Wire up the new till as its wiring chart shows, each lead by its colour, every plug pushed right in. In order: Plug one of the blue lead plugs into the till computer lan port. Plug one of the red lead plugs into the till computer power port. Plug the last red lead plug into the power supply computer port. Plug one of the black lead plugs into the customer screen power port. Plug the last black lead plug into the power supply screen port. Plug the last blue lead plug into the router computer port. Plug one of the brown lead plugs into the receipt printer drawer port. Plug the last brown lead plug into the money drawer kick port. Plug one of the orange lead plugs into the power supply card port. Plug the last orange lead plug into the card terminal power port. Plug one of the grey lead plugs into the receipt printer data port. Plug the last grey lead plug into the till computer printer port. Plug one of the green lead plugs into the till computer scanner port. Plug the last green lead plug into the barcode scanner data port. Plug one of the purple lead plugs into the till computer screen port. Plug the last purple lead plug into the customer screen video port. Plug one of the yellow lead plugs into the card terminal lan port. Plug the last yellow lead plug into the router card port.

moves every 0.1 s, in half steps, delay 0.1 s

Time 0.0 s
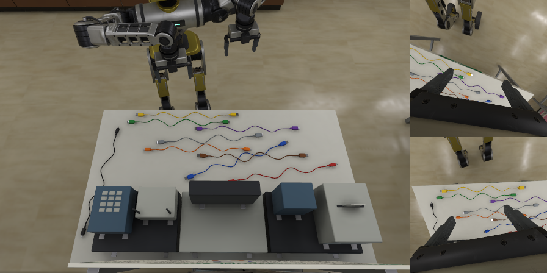C563 R468689411500600500598500519110e398646424 L535692449500600500598500519110e573642510

hold
R500494500 L500494500
R500480500e500482500 L500480500e500482500
R500468500e500466500 L500468500e500464500
R500464500e498460499 L500464500e501460498
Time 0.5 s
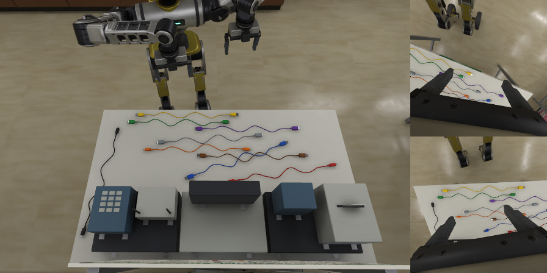C563 R468686410500600500598500519110e398644424 L535689449500600500598500519110e573640510

R500474500e498470499 L500472500e501470498
R500488500
hold
L500500500
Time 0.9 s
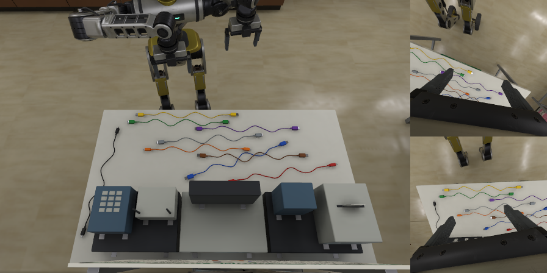C563 R468682411500600500598500519110e398638424 L535684449500600500598500519110e573634510

hold
R500498500
hold
L497500501499498502500
L495502502500494504500
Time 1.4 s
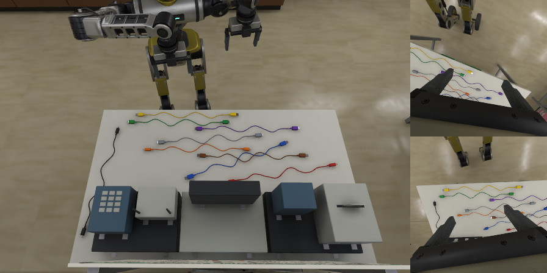C563 R468681411500600500598500519110e398638424 L535684449500600500598500519110e573634510

L487504502502490510500e499498506
L481504501501484516500e498496512
L476504503500476521500e500498518
L470502502499470527500e500502521
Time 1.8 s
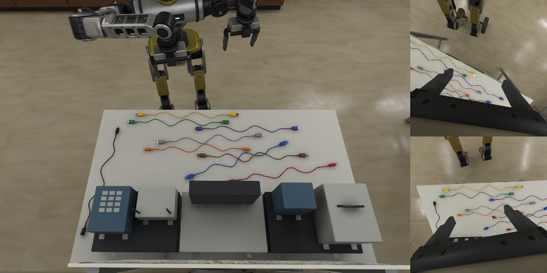C563 R468681411500600500598500519110e398638424 L532685449491600500595509529110e573634511

L464500499501464532500e499504522
L459496496503456538500e500504525
L455490492504450543500e500504530
L455484487508444549500e499506531
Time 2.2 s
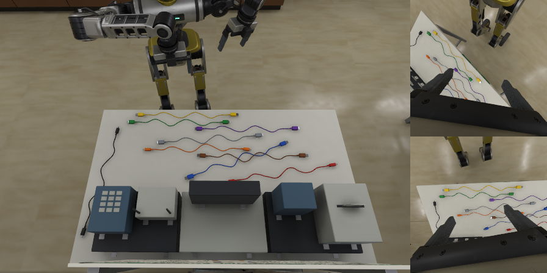C563 R468681411500600500598500519110e398638424 L523685449467594495577531556110e573634516

L458476480511436556500e500510534
L463466471514432559500e503514538
L471456464517428566500e502516539
L485448456521422572500e501518541
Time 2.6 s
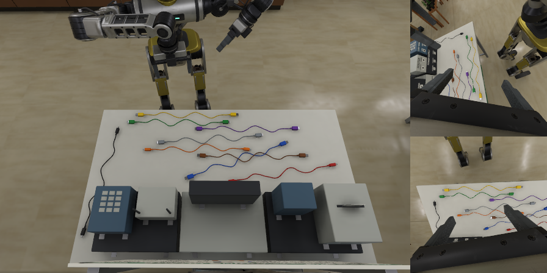C563 R468681411500600500598500519110e398638424 L515679444437574478524546585110e573636523

L505442448525420577500e501520541
L525442445528420583500e500524538
L547446441533420588500
L568454443536420594500
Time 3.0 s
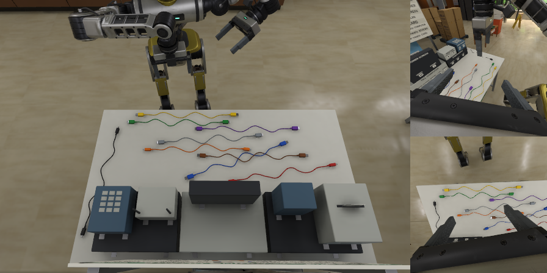C563 R468681411500600500598500519110e398638424 L517666432426539445448519584110e573640532

L588468449538422599500
L604486458539424602500
L614508465542428604500
L617530476541432606500
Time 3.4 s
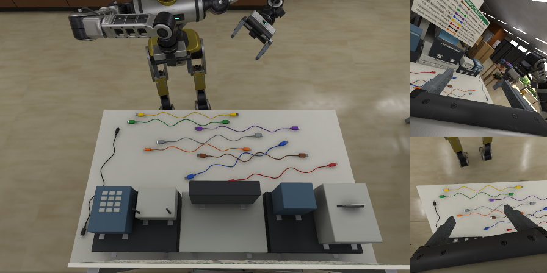C563 R468681411500600500598500519110e398638424 L537661422450511414424446537110e573647540

L612554489541434606500
L600576503542438604500
L586592514541442601500
L566604521541446598500
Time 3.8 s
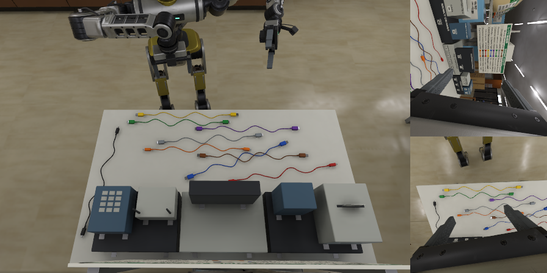C563 R468681411500600500598500519110e398638424 L561674421487516402484402487110e573655545

L545612531540450591500
L526614536541454585500e501524512
L508608540539460580500e500524504
L492600541537464572500e502526505
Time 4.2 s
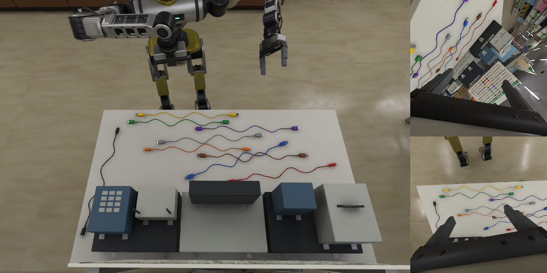C563 R468681411500600500598500519110e398638424 L569698428503542409556424467110e574663549

L478590541536468564500e503528506
L471578541534472556500e502524501
L469566538529478547500e501520498
L469554533527482539500e503516499
